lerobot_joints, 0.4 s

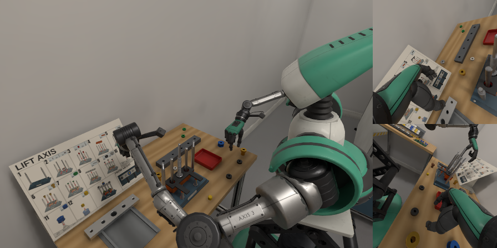R joints 77 95 -91 127 125 -45 -60, 330 -222 838, -11 21 -97, 34 93 16, 32, tips 15 14 125, 15 79 126, 6 43 74, -10 40 66, -21 39 59. L joints 71 47 -43 87 79 -77 -16, 603 218 964, 0 -1 -100, -71 71 0, 66, tips 16 -6 124, 24 -87 125, 7 -88 125, -10 -40 66, -22 -40 59. Torso joints 212. Base. Camera 160 678 1498, 39 -77 -51, -89 -46 1
{"right_j1.pos": 77.0, "right_j2.pos": 94.8, "right_j3.pos": -91.0, "right_j4.pos": 127.3, "right_j5.pos": 124.8, "right_j6.pos": -45.1, "right_j7.pos": -59.7, "right_grip.pos": 33, "right_thumb_x.pos": 15.2, "right_thumb_y.pos": 14.2, "right_thumb_z.pos": 124.5, "right_index_x.pos": 15.0, "right_index_y.pos": 79.1, "right_index_z.pos": 125.5, "right_middle_x.pos": 6.3, "right_middle_y.pos": 43.4, "right_middle_z.pos": 73.8, "right_ring_x.pos": -9.9, "right_ring_y.pos": 40.4, "right_ring_z.pos": 66.0, "right_little_x.pos": -21.3, "right_little_y.pos": 38.8, "right_little_z.pos": 59.3, "left_j1.pos": 70.7, "left_j2.pos": 47.1, "left_j3.pos": -43.1, "left_j4.pos": 87.0, "left_j5.pos": 78.9, "left_j6.pos": -76.9, "left_j7.pos": -16.4, "left_grip.pos": 69, "left_thumb_x.pos": 15.5, "left_thumb_y.pos": -6.4, "left_thumb_z.pos": 124.5, "left_index_x.pos": 23.5, "left_index_y.pos": -87.4, "left_index_z.pos": 125.5, "left_middle_x.pos": 6.5, "left_middle_y.pos": -87.5, "left_middle_z.pos": 125.4, "left_ring_x.pos": -9.7, "left_ring_y.pos": -40.3, "left_ring_z.pos": 65.7, "left_little_x.pos": -21.7, "left_little_y.pos": -39.6, "left_little_z.pos": 59.3, "t1.pos": 212.1, "forward.pos": 0.0, "left.pos": 0.0, "turn_left.pos": 0.0}

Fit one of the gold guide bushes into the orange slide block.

{"right_j1.pos": 76.6, "right_j2.pos": 100.4, "right_j3.pos": -89.1, "right_j4.pos": 129.7, "right_j5.pos": 118.5, "right_j6.pos": -57.4, "right_j7.pos": -77.2, "right_grip.pos": 34, "right_thumb_x.pos": 15.2, "right_thumb_y.pos": 14.0, "right_thumb_z.pos": 124.6, "right_index_x.pos": 15.0, "right_index_y.pos": 79.2, "right_index_z.pos": 125.5, "right_middle_x.pos": 6.3, "right_middle_y.pos": 43.4, "right_middle_z.pos": 73.7, "right_ring_x.pos": -10.1, "right_ring_y.pos": 40.8, "right_ring_z.pos": 65.1, "right_little_x.pos": -21.1, "right_little_y.pos": 38.6, "right_little_z.pos": 58.8, "left_j1.pos": 70.7, "left_j2.pos": 47.0, "left_j3.pos": -43.1, "left_j4.pos": 86.9, "left_j5.pos": 78.9, "left_j6.pos": -76.9, "left_j7.pos": -16.4, "left_grip.pos": 69, "left_thumb_x.pos": 15.5, "left_thumb_y.pos": -6.7, "left_thumb_z.pos": 124.5, "left_index_x.pos": 23.6, "left_index_y.pos": -87.6, "left_index_z.pos": 125.5, "left_middle_x.pos": 6.5, "left_middle_y.pos": -87.9, "left_middle_z.pos": 125.2, "left_ring_x.pos": -9.8, "left_ring_y.pos": -40.4, "left_ring_z.pos": 65.5, "left_little_x.pos": -21.3, "left_little_y.pos": -39.4, "left_little_z.pos": 58.5, "t1.pos": 212.1, "forward.pos": -0.1, "left.pos": 0.0, "turn_left.pos": 0.0}
